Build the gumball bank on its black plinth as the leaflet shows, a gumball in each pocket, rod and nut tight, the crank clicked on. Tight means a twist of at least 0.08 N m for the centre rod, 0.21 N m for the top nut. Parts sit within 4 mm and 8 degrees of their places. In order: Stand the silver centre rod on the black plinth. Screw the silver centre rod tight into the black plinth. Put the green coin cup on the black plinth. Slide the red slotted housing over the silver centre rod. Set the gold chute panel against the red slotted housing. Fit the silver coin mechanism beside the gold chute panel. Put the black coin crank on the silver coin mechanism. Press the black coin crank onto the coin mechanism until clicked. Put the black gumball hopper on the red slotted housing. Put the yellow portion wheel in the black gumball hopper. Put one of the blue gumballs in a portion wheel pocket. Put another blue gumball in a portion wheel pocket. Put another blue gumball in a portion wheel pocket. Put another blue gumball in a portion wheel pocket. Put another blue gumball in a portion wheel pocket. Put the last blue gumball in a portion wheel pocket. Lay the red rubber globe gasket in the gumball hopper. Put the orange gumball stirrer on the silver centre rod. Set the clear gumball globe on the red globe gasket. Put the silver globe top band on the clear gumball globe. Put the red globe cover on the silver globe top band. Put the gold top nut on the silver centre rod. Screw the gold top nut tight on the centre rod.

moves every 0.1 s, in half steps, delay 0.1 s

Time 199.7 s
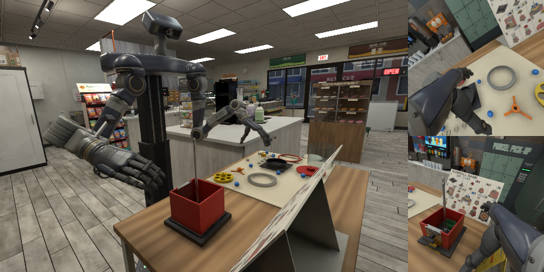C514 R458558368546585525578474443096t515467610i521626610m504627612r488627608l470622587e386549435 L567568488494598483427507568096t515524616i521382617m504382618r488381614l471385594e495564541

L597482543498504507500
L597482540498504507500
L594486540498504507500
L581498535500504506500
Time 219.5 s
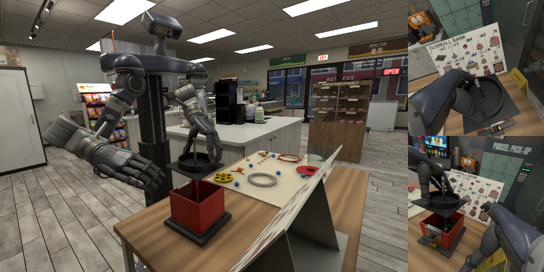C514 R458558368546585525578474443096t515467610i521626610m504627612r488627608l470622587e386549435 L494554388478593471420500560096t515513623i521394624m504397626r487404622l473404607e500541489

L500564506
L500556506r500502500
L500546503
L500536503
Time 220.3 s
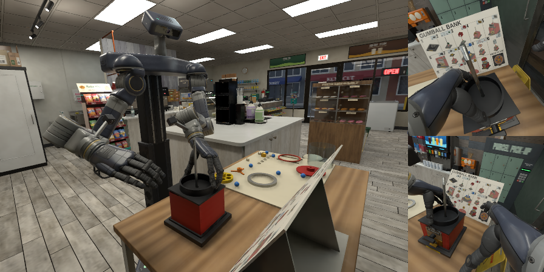C514 R457558368546585525578474443096t515467610i521626610m504627612r488627608l470622587e386549435 L494569389479593469420502560096t515512623i521393624m504397626r487403622l473404606e499546495

hold
hold
L501502504i498515504m501509501r500498500
L500492503
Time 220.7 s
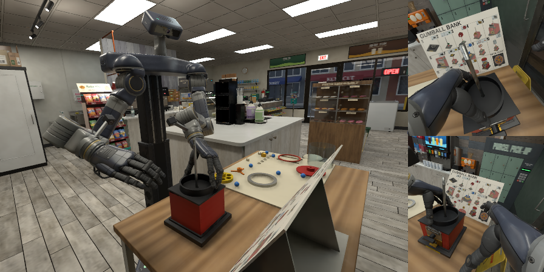C514 R457558368546585525578474443096t515467610i521626610m504627612r488627608l470622587e386549435 L494569389480593469420502560096t515512623i521393624m504397626r487405622l473404606e499546495

L501490501
L504492501
L504498501t501474505m502510501r500501500
L504506501
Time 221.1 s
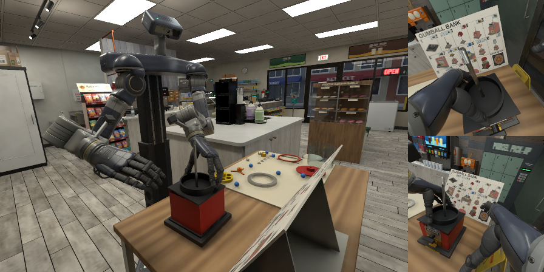C514 R457558368546585525578474443096t515467610i521626610m504627612r488627608l470622587e386549435 L494568388478593471420500560096t514513623i521394624m504397626r487404622l473404606e499545494

L503512503
L504516501
L504516501
hold
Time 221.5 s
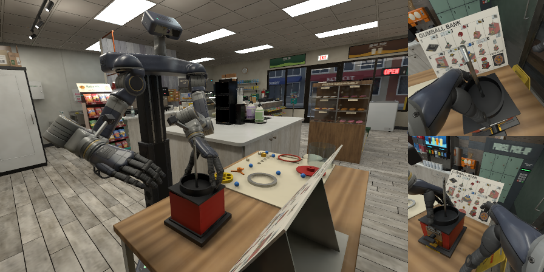C514 R457558368546585525578474443096t515467610i521626610m504627612r488627608l470622587e386549435 L494569388479593470420502560096t514513623i521394624m504398626r487404622l473404606e499546494

Lt502474505i497514504r500499500
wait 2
L503502503
L503490503t502473505i497513503r500501500
L504488499
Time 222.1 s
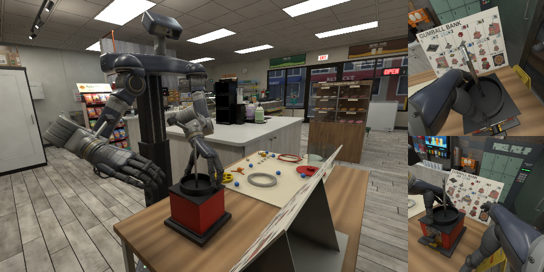C514 R457558368546585525578474443096t515467610i521626610m504627612r488627608l470622587e386549435 L494569388479593470420501560096t515512623i521394624m504398626r487404622l473404606e499546494

L509490497
L507498499
L507504499i499512503m501508500r500499500
L507510499
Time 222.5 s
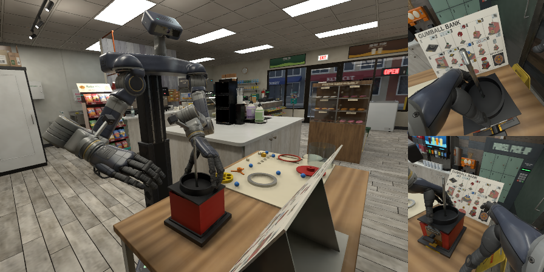C514 R457558368546585525578474443096t515467610i521626610m504627612r488627608l470622587e386549435 L494568388478593471420500561096t515513623i520395624m504398626r487404622l473404606e499545494

L507516499
L507518499
Lt500472505m501507501r500501500
hold
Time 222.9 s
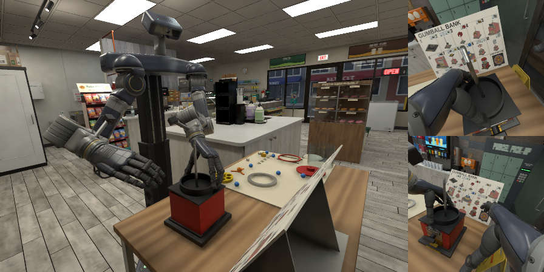C514 R457558368547585525578474443096t515467610i521626610m504627612r488627608l470622587e386549435 L494569388478593470421501561096t515514622i520395624m504399626r487404622l473404606e499545494

hold
L506514497
L504514496
L506514494503496503500i499511503r500499500
L510514496503494503500
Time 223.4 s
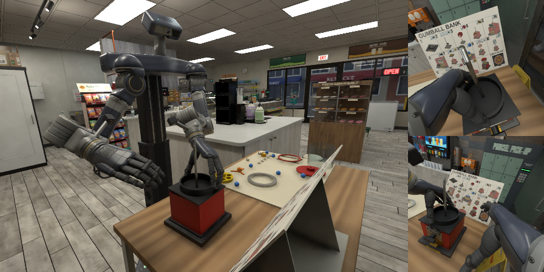C514 R457558368546585525578474443096t515467610i521626610m504627612r488627608l470622587e386549435 L494569388479593470420501560096t514514622i520395624m504399626r487404622l473404606e499545493

L513514499503498500500t502468506i501516504m500508500
L514514500503504500500
L514514503503506503500r500501500
L510514504503506503500
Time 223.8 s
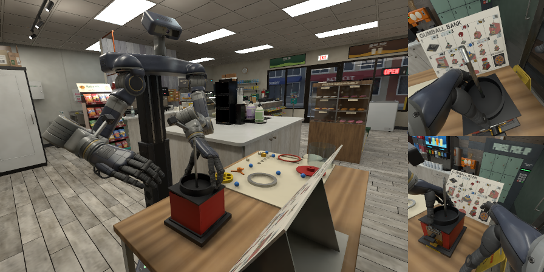C514 R457558368547585525578474443096t515467610i521626610m504627612r488627608l470622587e386549435 L494569388478593470421501561096t515516622i521396625m504400626r487404622l473404606e500546494

L507514504504502501500t498467506i499514503m501506500
L501514504504496501500
L499514501504492501500t495467505r500499500
L500512497503492500500t497469505i499517504m501509501
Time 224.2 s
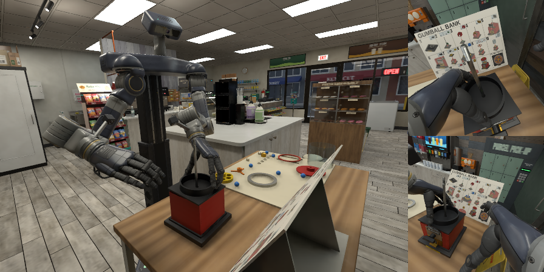C514 R457558368546585525578474443096t515467610i521626610m504627612r488627608l470622587e386549435 L494569388479593470420501560096t515513623i522394624m504398625r487404621l473404606e499546494

L504512496503498503500r500501500
L507512493503504503500t502471505
L510512496
L510512499503504503500t503469505i499516504r500499500
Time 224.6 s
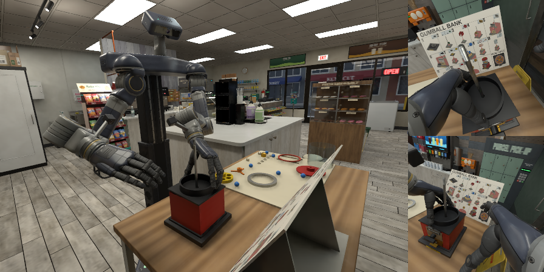C514 R457558368546585525578474443096t515467610i521626610m504627612r488627608l470622587e386549435 L494569388479593469419502559096t512514622i521395624m504399626r488404621l473404606e499545494

L510512499
hold
hold
L507498499t499469505m501507500r500501500
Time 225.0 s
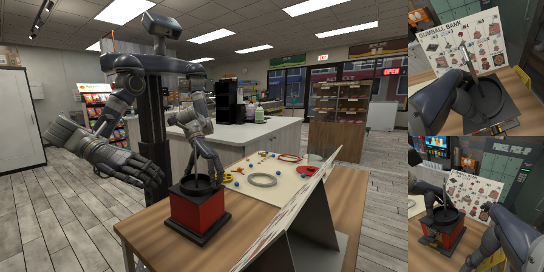C514 R457558368547585525578474443096t515467610i521626610m504627612r488627608l470622587e386549435 L494569388479593469420502560096t514514622i521395625m504399626r487403621l473404606e499546494

L507484499
L507472499
L506462500m501508500r500499500
L506456500
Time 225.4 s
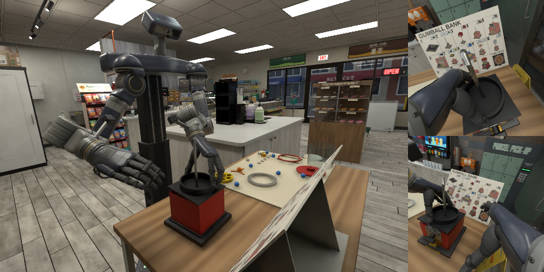C514 R458558367546585525578474443096t515467610i521626610m504627612r488627608l470622587e386549435 L494566388478593471420500560096t513511623i521401626m503399626r488404621l473404606e499545493

L507456499t502474504m502510501
L510460496t505473503i500505500m500506500r500504501l499501501
L511462497500498500500t505474502i500505499
L510466496t505475501l500502501e509484486
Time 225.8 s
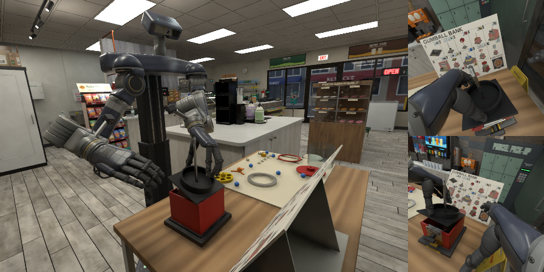C514 R457558368547585525578474443096t515467610i521626610m504627612r488627608l470622587e386549435 L494559388477593471421499561075t510501625i520414628m505409626r488405622l472404607e499542490

Lt505476500i500502499m500502499r500502500l500502501
Lm500503499l500503501
Lt502491498i500504499m500505500r500502500l500505502
Lt500491498i501492498m499505500r500503499l500503501
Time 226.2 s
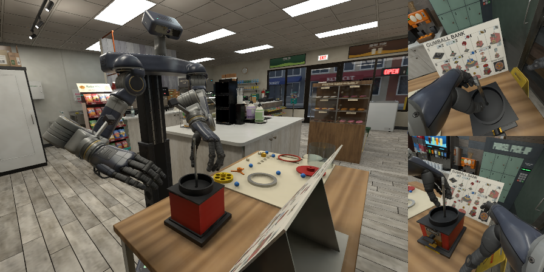C514 R458558367546585525578474443096t515467610i521626610m504627612r488627608l470622587e386549435 L495556387478593471420499560047t515477626i520417627m505412625r488408622l472408608e501541489

Lt500494499i501494499m499505501r500503499l500507501
Li501500499m500505500r500504500l500505500
Lt500498500i500503499m500505500r500505500l500501499
Li500503500m500505500r500505500l500497498
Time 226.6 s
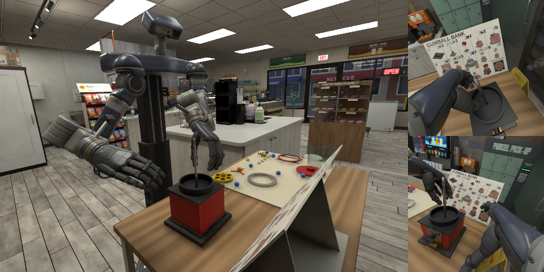C514 R457558368546585525578474443096t515467610i521626610m504627612r488627608l470622587e386549435 L495555388478593471420500560038t515470624i521415626m504419625r488413622l473417611e500541489

L501498501t500498500i500505500m500505500r500505500l499497498
Lm500505500r500505500l499496498
Lt500498500i500505500m500505500r500505500l499492498
Li500505500m500505500r500505500
